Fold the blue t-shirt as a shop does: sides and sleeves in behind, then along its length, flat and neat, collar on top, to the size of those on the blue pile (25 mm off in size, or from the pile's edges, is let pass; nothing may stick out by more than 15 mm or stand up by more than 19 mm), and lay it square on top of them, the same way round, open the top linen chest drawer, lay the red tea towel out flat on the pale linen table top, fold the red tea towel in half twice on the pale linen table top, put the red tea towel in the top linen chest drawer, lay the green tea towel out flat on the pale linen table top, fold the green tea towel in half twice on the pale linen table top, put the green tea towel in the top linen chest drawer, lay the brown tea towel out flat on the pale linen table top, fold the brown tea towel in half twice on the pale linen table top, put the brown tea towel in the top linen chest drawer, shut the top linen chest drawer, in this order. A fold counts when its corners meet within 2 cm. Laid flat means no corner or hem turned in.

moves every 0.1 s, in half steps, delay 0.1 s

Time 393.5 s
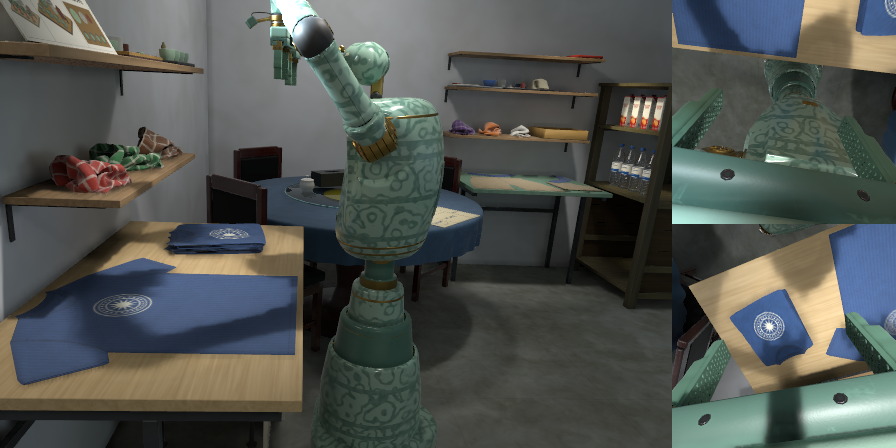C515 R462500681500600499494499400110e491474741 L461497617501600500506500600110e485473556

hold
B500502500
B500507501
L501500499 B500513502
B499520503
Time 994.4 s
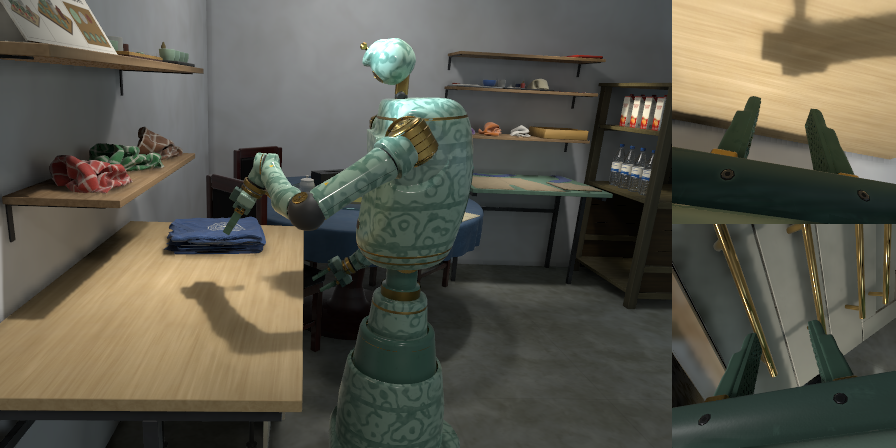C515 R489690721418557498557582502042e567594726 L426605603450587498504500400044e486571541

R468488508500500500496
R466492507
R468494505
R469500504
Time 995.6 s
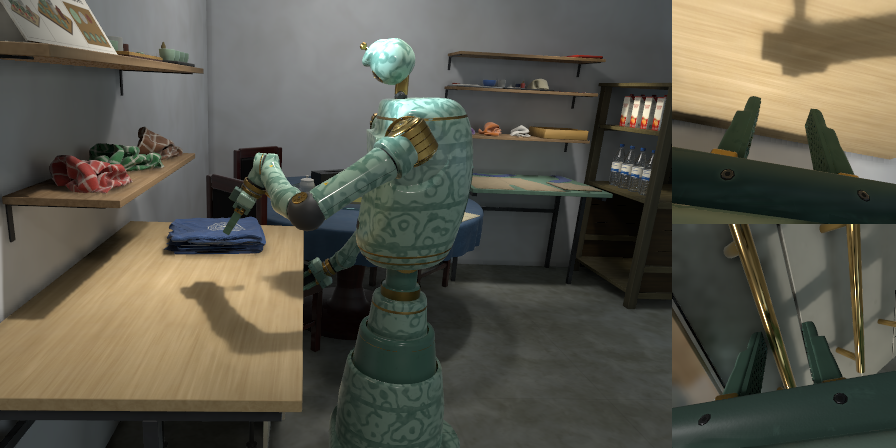C515 R472694723418557498557582502035e551599723 L426605603450587498504500400044e486571541

hold
hold
hold
R500498500500500500465
hold
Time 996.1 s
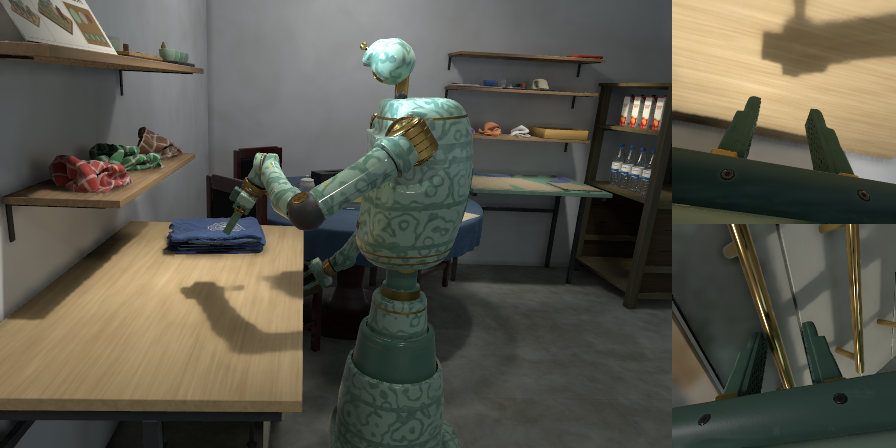C515 R472694723418557498557582502023e551599723 L426605603450587498504500400044e486571541

hold
hold
hold
hold
R510506501
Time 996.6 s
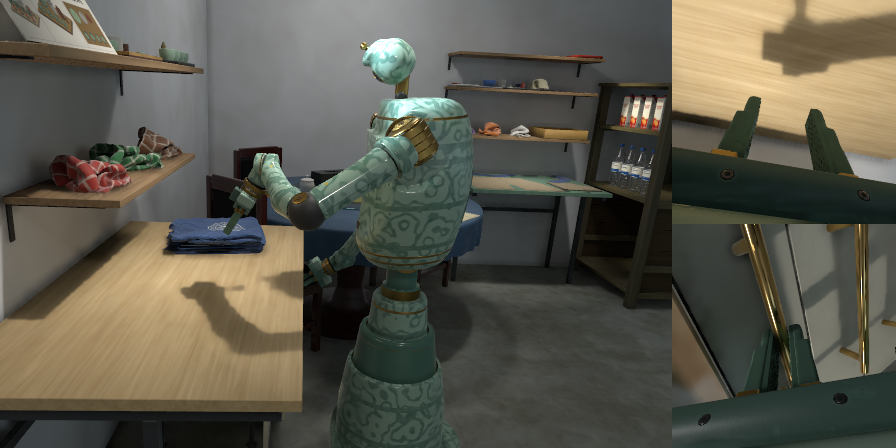C515 R471693723417556498556583503012e551599723 L426605603450587498504500400044e486571541

R514502500
R524502501e516494512
R535502500e519492512
R544502500
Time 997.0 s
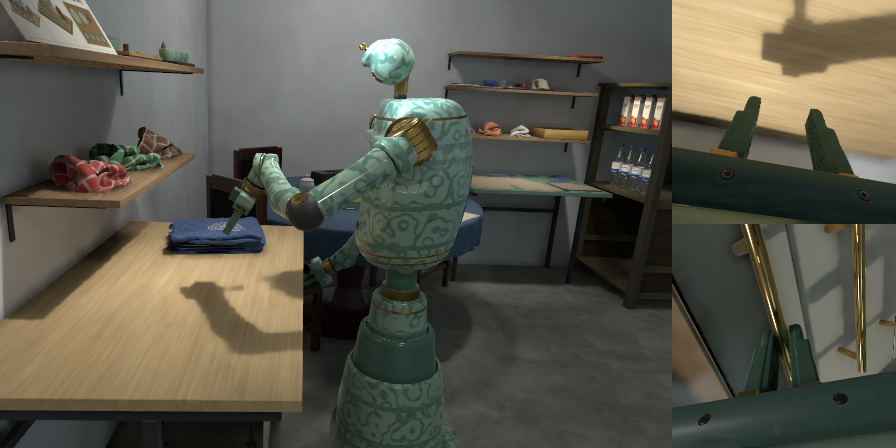C515 R473693723418557498556582503012e553598725 L426605603450587498504500400044e485572541

R544502500
R538502500
R534502499
R540502499
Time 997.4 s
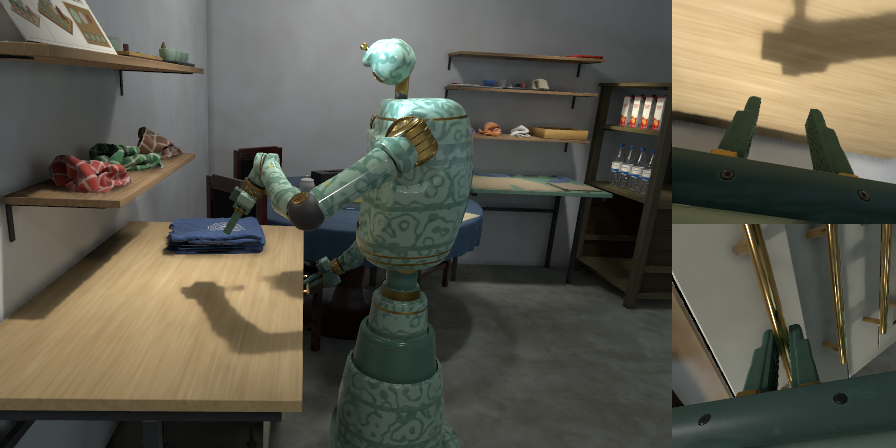C515 R481693724418557499557582503012e558597725 L426605603450587498503500400044e485572541

R548502499496502499500
R554502499
R557502499
R555502497
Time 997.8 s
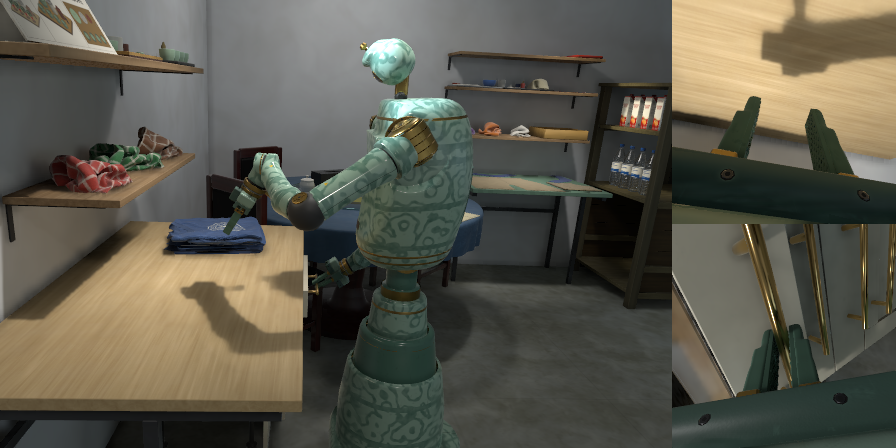C515 R491693724418557499557582503012e564595726 L426605603450587498504500400044e485572541

R554502496
R554502496
R554502496
R555502494
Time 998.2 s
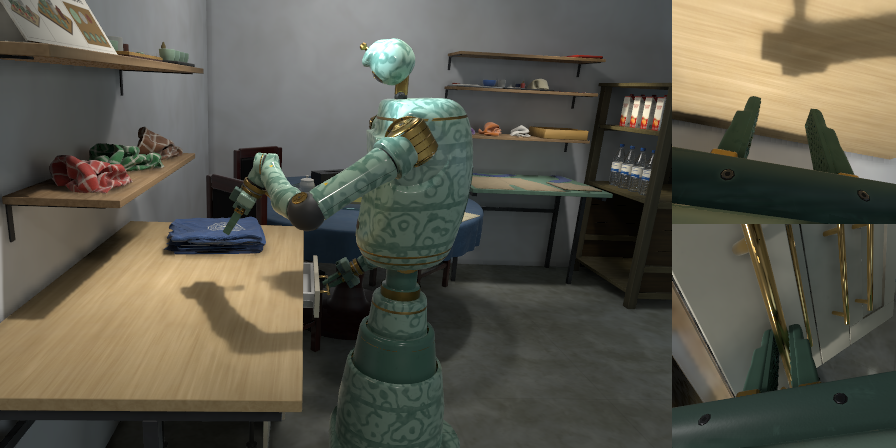C515 R502693725418557499557582503012e569593727 L426605603450587498504500400044e485572541

R555502494
R554502493
R554502493e514492502
R555504491
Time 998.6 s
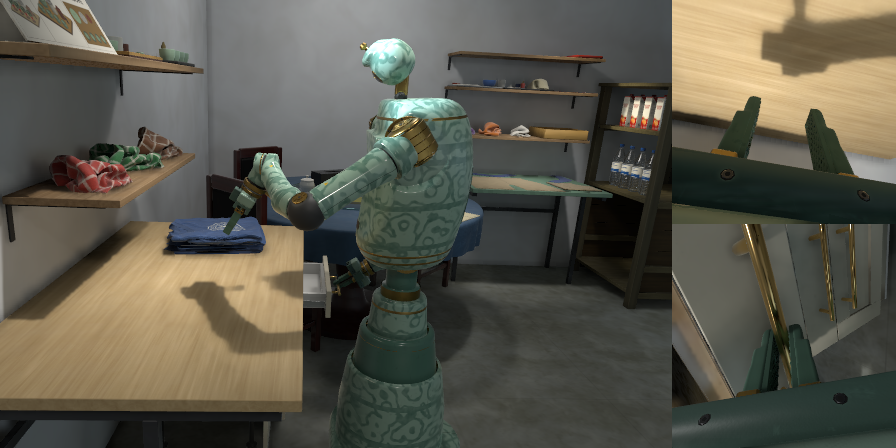C515 R512693725418557499557582503012e573591727 L426605603450587498504500400044e485572541

R558504491
R556504490
R554504490
R535504489
